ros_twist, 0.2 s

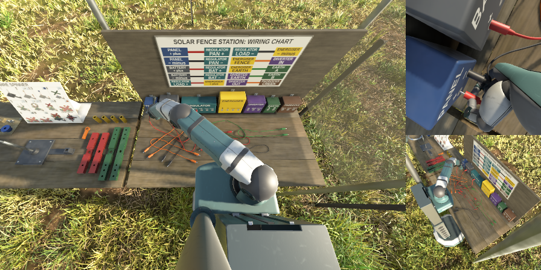R 583 571 67, 40 82 -41, 5 -47 -88, 1, tips 16 35 107, 18 57 109, 6 46 62. Base. Head 0 64. Camera 1 174 899, 44 0 -90, 0 -100 0

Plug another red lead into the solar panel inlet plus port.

twist: {linear: {x: 0.000, y: 0.000, z: 0.000}, angular: {x: 0.00, y: 0.00, z: 0.00}}
gripper: {position: 0.000}
thumb: {thumb_x: 0.000, thumb_y: 0.000, thumb_z: 0.000}
index: {index_x: 0.000, index_y: 0.000, index_z: 0.000}
middle: {middle_x: 0.000, middle_y: 0.000, middle_z: 0.000}
cmd_vel: {linear: {x: 0.000, y: 0.000}, angular: {z: 0.00}}
head: {pan: 0.00, tilt: 0.00}
